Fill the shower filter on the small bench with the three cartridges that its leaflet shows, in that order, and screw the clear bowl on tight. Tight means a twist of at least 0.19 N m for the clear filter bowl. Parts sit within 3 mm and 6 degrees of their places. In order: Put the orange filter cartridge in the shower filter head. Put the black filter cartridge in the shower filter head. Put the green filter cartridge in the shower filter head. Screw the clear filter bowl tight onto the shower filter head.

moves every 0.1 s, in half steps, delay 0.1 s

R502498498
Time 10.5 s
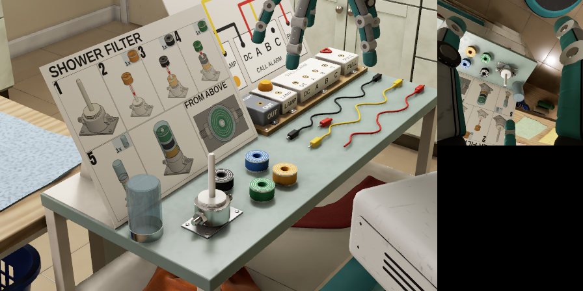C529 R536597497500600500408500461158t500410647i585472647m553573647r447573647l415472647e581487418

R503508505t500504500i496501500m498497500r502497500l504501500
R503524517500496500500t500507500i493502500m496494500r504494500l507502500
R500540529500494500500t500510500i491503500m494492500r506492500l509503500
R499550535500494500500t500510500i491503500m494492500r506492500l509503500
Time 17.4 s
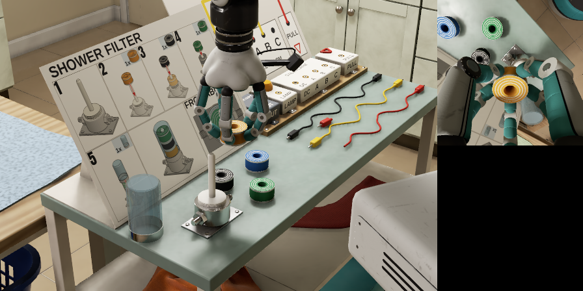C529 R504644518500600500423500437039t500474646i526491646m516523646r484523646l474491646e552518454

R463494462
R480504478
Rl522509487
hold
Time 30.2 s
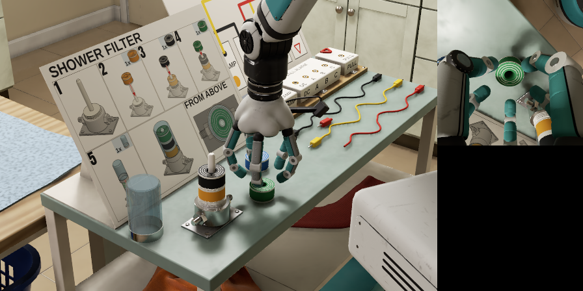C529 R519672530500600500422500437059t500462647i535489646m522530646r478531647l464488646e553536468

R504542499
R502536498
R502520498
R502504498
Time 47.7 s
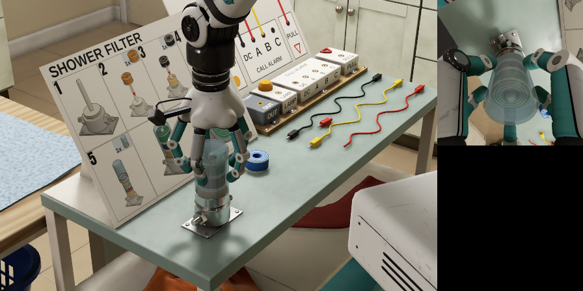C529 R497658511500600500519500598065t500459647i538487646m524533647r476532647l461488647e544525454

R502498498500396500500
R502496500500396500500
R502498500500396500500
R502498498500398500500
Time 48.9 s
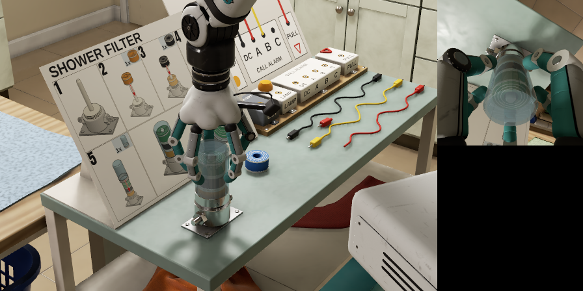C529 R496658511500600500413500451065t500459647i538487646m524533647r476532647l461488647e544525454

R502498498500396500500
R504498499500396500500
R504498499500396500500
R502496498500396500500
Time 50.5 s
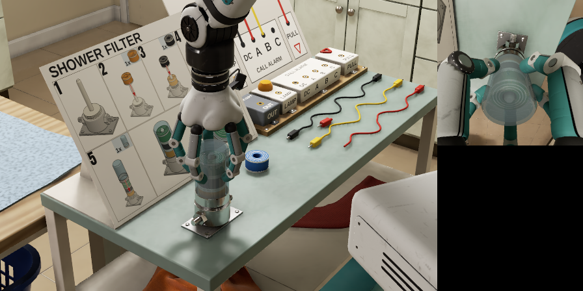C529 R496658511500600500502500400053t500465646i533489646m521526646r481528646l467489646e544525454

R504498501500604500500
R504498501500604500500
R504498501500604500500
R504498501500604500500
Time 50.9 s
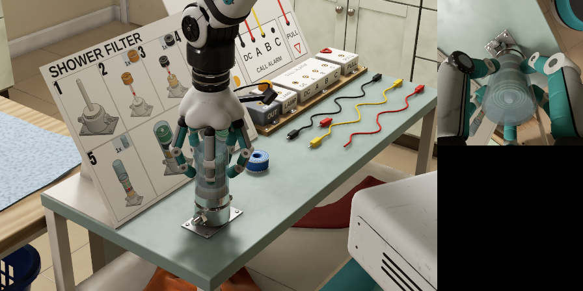C529 R496658511500600500430500429053t500465646i533490646m520527646r480528647l466489646e544525454

R504498499500604500500
R504498499500604500500
R504498501500604500500
R506498499500604500500
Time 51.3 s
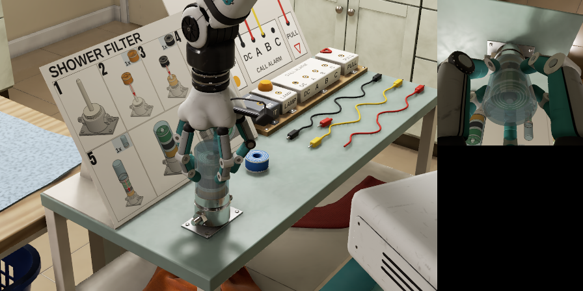C529 R496658511500600500400500500053t500465646i533490646m520527647r480528647l467489646e544525454

R506498499500604500500
R506498499500604500500
R504498499500604500500
R504498499500606500500
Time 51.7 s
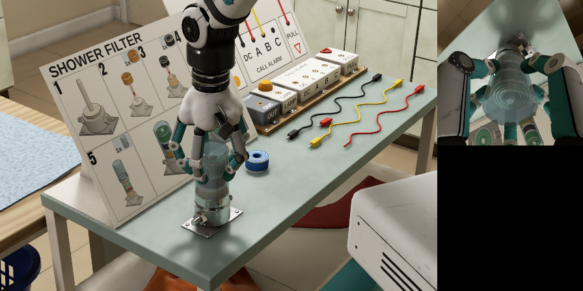C529 R496658511500600500430500571053t500465646i533490646m521527647r480529647l467490646e544525454

R506498499500606500500
R506498499498604500500
R504498499498604500500
R504498499500604500500
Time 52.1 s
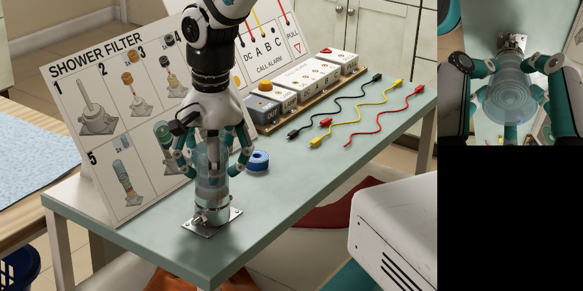C529 R496658511500600500512500599053t500465646i533489646m521527647r481528647l467489646e544525455

R505498497500604500500
R505498497500604500500m492494496r504490496l508503497
R504498499500604500500
R505498497500604500500
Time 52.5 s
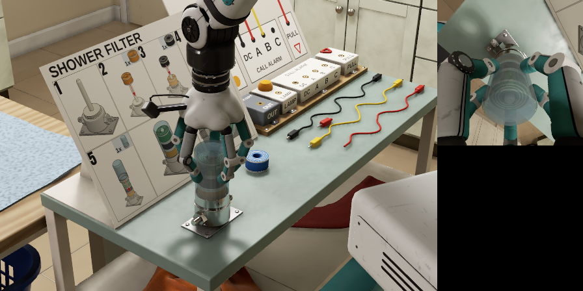C529 R496659511500600500573500568053t500465646i533489646m521527646r481528647l467489646e544525455

R505498497500604500500
R502498498500604500500
R502498498500604500500
R502496498500604500500
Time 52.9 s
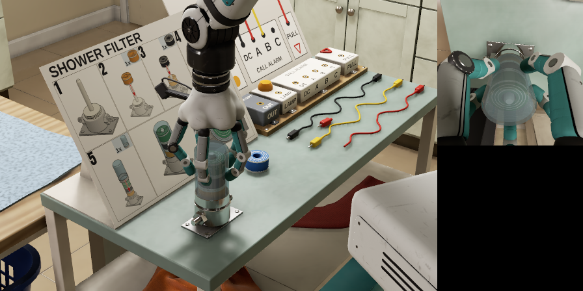C529 R496659511500600500600500496053t500465646i533489646m520527646r480527647l467489646e544525455

R502498498500592500500
R502498498500552500500
hold
hold
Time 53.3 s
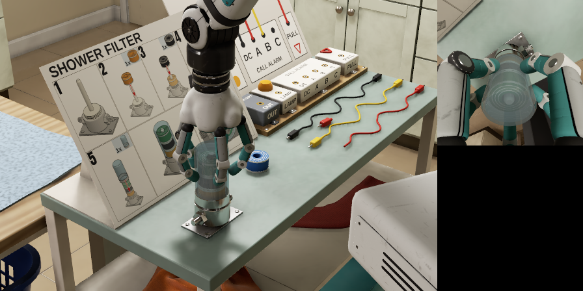C529 R496659511500600500578500438053t500465646i533489646m520527646r480527647l467489646e544525455

Ri494501498m494495498r505492497l507504498
Rt500503499i497501499m497498499r502497499l503502499
Rt500499500i501500500m501500500r499500500l499500500
R502496498500498500500
Rt500499500m500501500r499500500
R502498498500490500500t500499500i501500500m500501500r500501500l499500500
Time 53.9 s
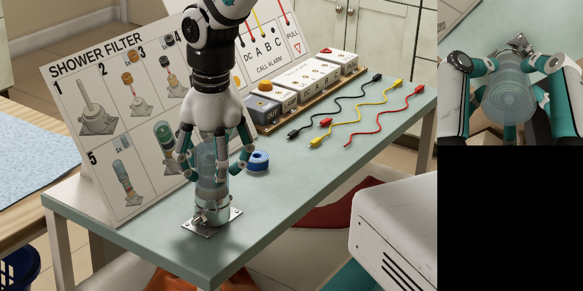C529 R496659511500600500579500439056t500463646i534489646m521528646r479529647l465488647e544525455

R502498498500454500500t500498500i502499500m501502500r499502500l498499500
R502498498500416500500t500497500i503499500m502502500r498503500l497499500
R504498499500400500500
R504498499500396500500i502499500m502502500r498502500
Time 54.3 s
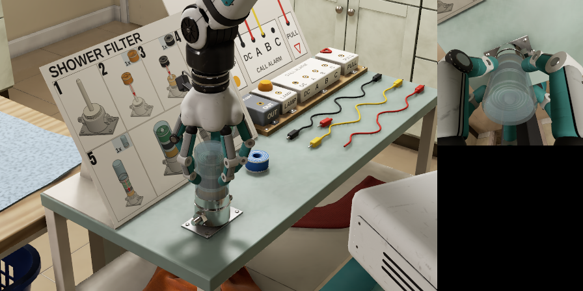C529 R496659511500600500595500469060t500461646i536489646m522530646r478530647l463488647e544525455

R502498500500396500500m501502500
R502496500500396502500m501502500r500501500
R502498498500396502500i501500501
R504498499500396500500
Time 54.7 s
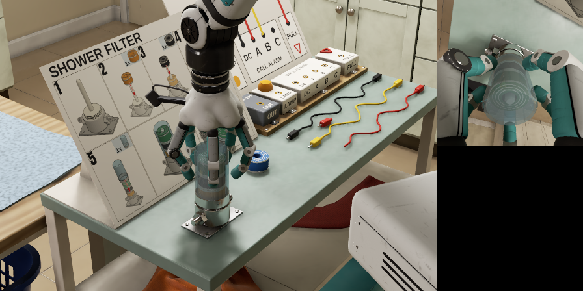C529 R496659511500600500589500546064t500460646i538488646m523532647r476532647l462487647e544525455

R502498498500396500500
R502498498500396500500
R502498498500396500500
R502496500500396500500
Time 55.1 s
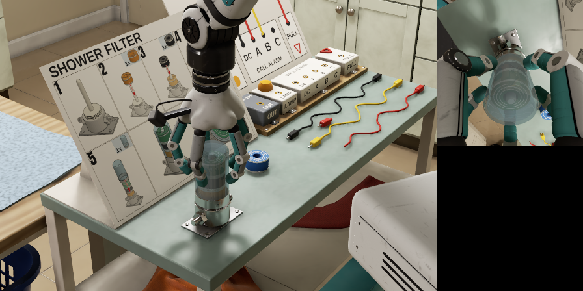C529 R497659511500600500529500596064t500460646i538488647m524532647r476533647l462487647e544525455

R502496500500396500500
R502498498500396500500
R502498498500396500500
R502498498500396500500
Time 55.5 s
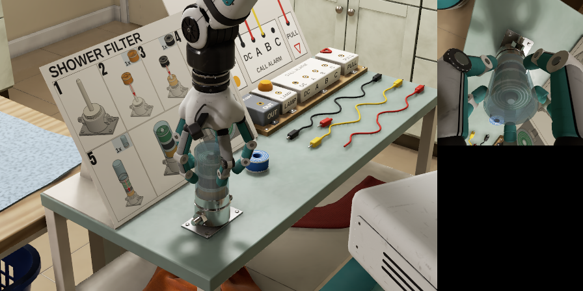C529 R496659511500600500452500588064t500460646i538488647m524532647r476533647l462487647e544525455

R502498498500396500500
R504498499500396500500
R504498499500396500500
R502498500500396500500
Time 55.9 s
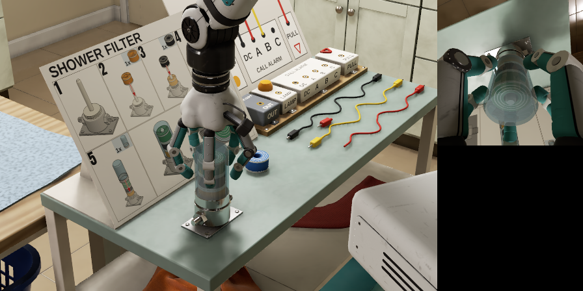C529 R496659511500600500404500527064t500460646i538488647m524532647r476533647l462487647e544525455

R502498500500396500500
R502498498500396500500
R502498498500396500500
R502498498500396500500
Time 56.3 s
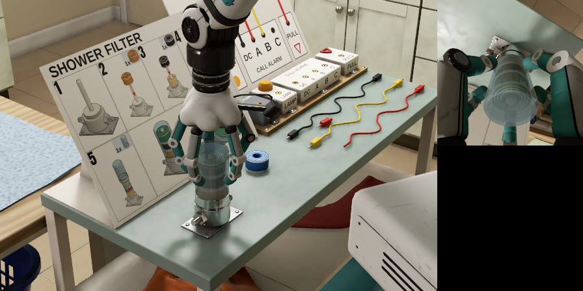C529 R496659511500600500413500450064t500460646i538488647m524532647r476533647l462487647e544525455

R502498498500396500500
R502496498500396500500
R502496498500398500500
R502498498500398500500
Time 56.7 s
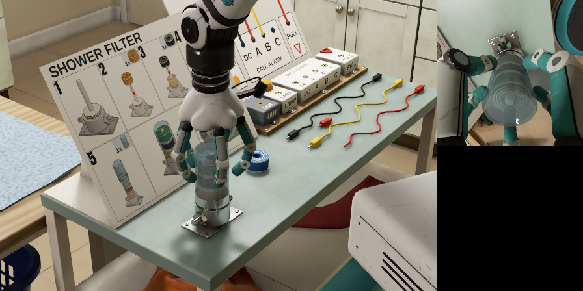C529 R496659511500600500475500403064t500460646i538488647m524532647r476533647l462487647e544525455

R504498499500396500500i499500500r501499500
R504498499500424502500t500503500i495501500m498497500r503496500l503501500
R502498498500466502500t500505500i494502500m497496500r503495500l505502500
Ri494502500m497496500r503495500
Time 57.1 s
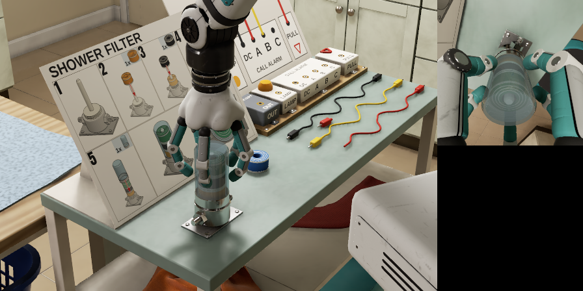C529 R496659511500600500544500410063t500461646i537488647m523532647r477532647l462487647e544525455

R502498498500502500500t500504500m497496500l505502500
Rt500502499i496501498m498498499r503496498l503501499
R502498498500504500500t500505498i492503496m496495497r505493496l507502497
R502498498500530500500t500506498i490503496m495493497r506491496l509503497
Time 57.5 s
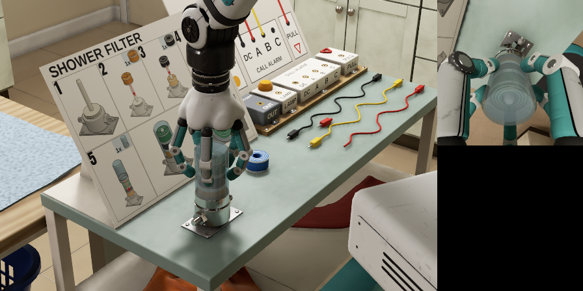C529 R496659511500600500546500411055t500464647i533489647m521528647r479529647l466489647e544525455

R504498499500570500500m496494498
R504496499502596500500
R504496501500604500500m496495498l508502497
R502496500500604500500i492504497
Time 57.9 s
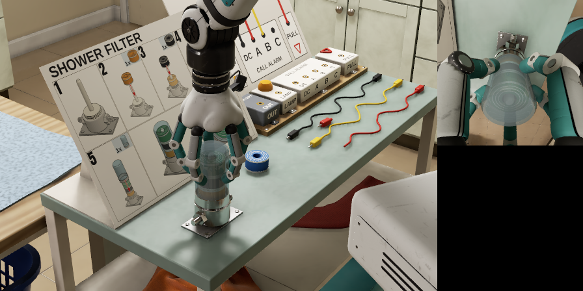C529 R496659511500600500503500400053t500465646i532489646m520527646r480528646l466489646e544525454

R504496501500604500500
R504496501500604500500
R504498499500606500500
R504498499500606500500
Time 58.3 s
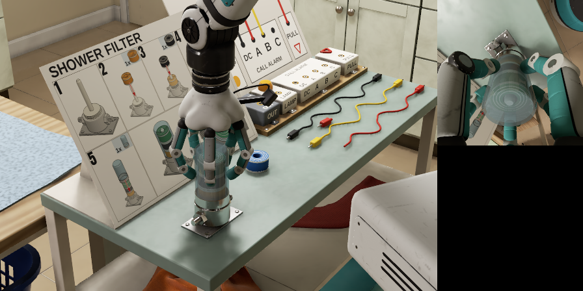C529 R496659511500600500430500428053t500465646i532490646m520528646r480528647l467490646e544525455

R504496499500604500500
R504496501500604500500
R504498499500604500500
R504496499500604500500
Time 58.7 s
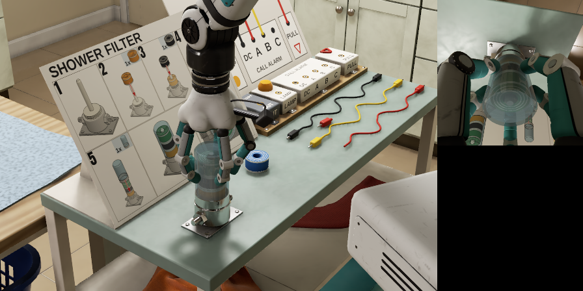C529 R496659511500600500400500500054t500466646i533490646m520528646r480529647l467490646e544525455

R504496499500604500500
R504498499500604500500
R504496499500604500500
R504496499500604500500
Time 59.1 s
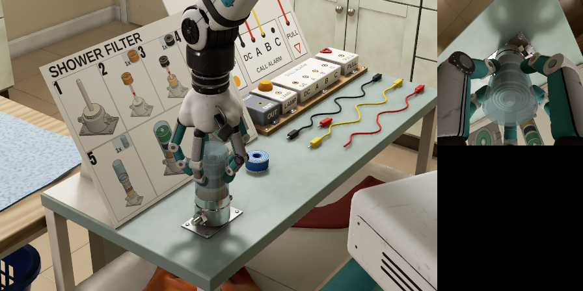C529 R496659511500600500430500571054t500466646i533490646m521528646r480529647l467490646e544525455

R504498499500604500500
R504498499500604500500
R504496499500604500500
R504496499500604500500
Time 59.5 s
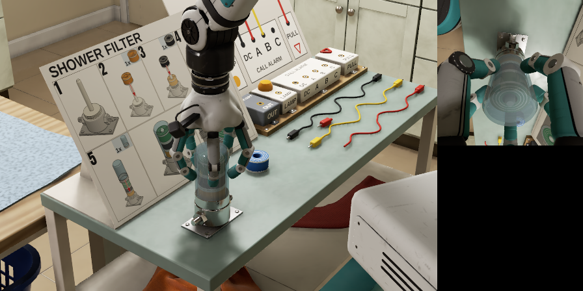C529 R496659511500600500512500599053t500465646i533490646m521528646r480528647l467490646e544526455

R504498499500604500500
R504498499500604500500t500505498i491503497m494494498r504491497l508500498
R504496499500604500500
R505496497500604500500
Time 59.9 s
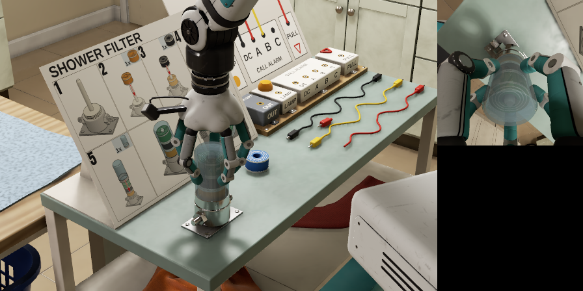C529 R496659511500600500572500569053t500465646i533489646m521528646r480528647l467489646e544526455

R505498497500604500500
R503498496500604500500
R502496498500606500500m496495498l508503497
R502498498500606500500
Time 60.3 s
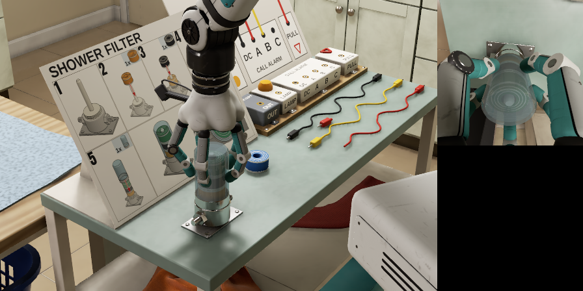C529 R496659511500600500600500497053t500464646i533489646m520527646r480527647l467488646e544526455

R502498498500590500500
R502496498502550500500
R502496498502516500500
hold
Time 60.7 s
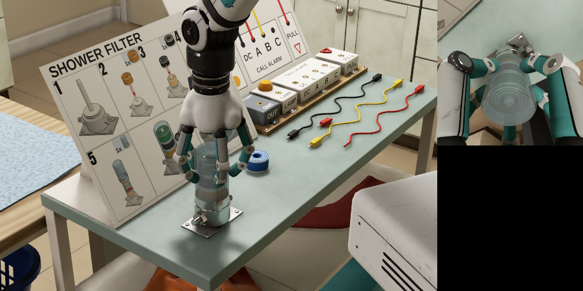C529 R496659511500600500579500439053t500465646i533489646m520527646r480527647l467489646e544526455

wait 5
Rt500504498i494502498m498497498r503495498l505501498
Rt500501500i499501500m499499500r501499500l501500500
R504494499500498500500t500499500i501500500m500501500r500501500l499500500
hold
Rt500499500i501500500m501501500r499501500l499500500
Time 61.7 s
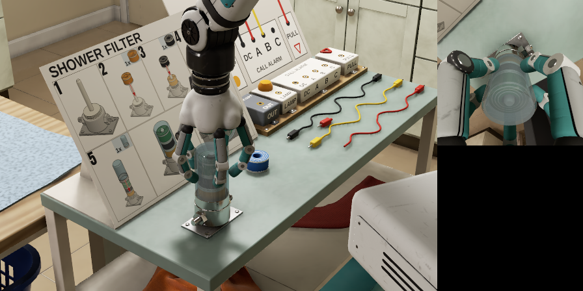C529 R496659511500600500579500439055t500463647i534489647m520528647r479528647l466488647e544525455

R502498498500492500500t500499500
R502498498500458500500t500497500i503499500m502503500r498503500l497499500
R502498498500422500500m502502500
R502498500500406500500t500499500i503499500m502502500
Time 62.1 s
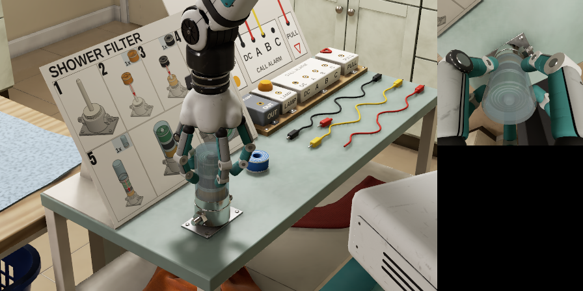C529 R496659511501600500587500451059t500462647i535489647m521529647r478529647l464488647e544525455

R502498500500404500500m502502500r499502500l499500500
R504498499500404500500t500499500
R504498499500404500500t500499500
R502498498500404500500i501500500
